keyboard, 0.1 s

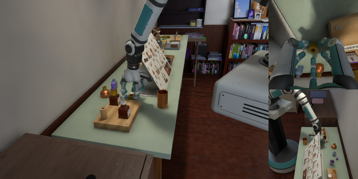R -38 459 896, -11 99 12, -99 -10 -8, 52, tips 0 -33 147, 33 -11 146, 20 27 147, -20 28 146, -32 -11 147. Base. Camera 1258, -2 44 90, 100 5 0

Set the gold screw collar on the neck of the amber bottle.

> f5 x10 thumb 0 2 0 index -1 0 0 middle -1 -2 0 ring 2 -2 0 little 2 1 0
